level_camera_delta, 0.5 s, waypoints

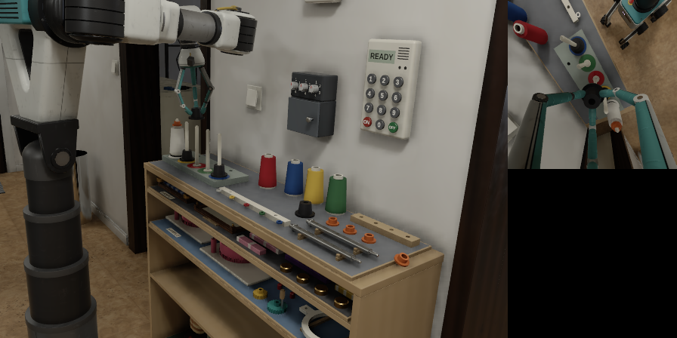R -183 255 1543, 8 99 6, -91 5 40, 30, tips 0 -22 198, 19 11 199, -17 10 199. Base. Camera 477, 1 28 96, 100 -3 0

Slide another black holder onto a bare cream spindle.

R500600504500500503485t500512497i485489494m515491495 B500500500
